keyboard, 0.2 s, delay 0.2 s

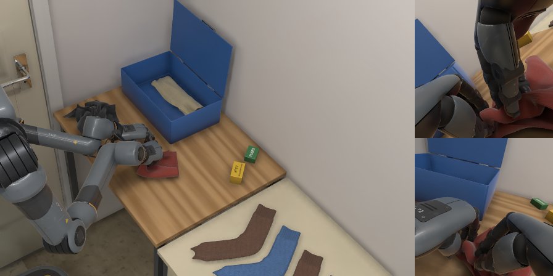R -117 1398 1307, -24 90 37, 83 0 56, 0, tips 16 39 125, 24 54 125, 6 53 127, -13 48 121. L -118 1420 1364, 31 94 13, -85 34 -40, 4, tips 17 -37 124, 24 -57 124, 6 -57 124, -13 -57 121. Base. Camera 2242, 5 70 71, 100 -7 0

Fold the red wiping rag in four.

R> a1 f1 l1 L> z3
